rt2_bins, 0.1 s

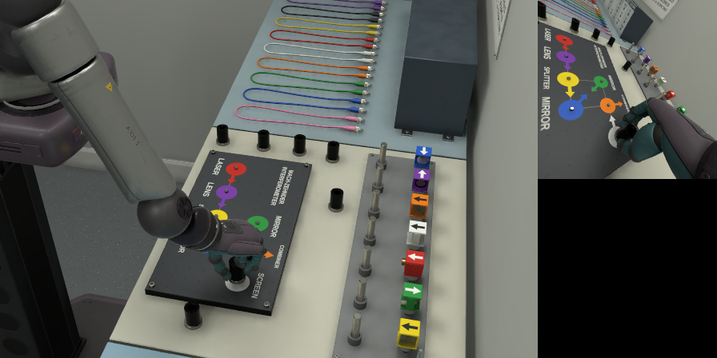R 455 -149 48, 2 3 -100, 71 71 4, 18, tips 16 29 124, 24 61 126, 7 63 125, -10 43 56, -22 42 51. Base. Camera 679 -925 915, -16 75 -64, 98 22 0

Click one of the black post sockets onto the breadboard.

0 128 129 126 128 128 128 247 128 128 128 128 128 128 128 128 128 128 128 128 128 128 128 128 128 128
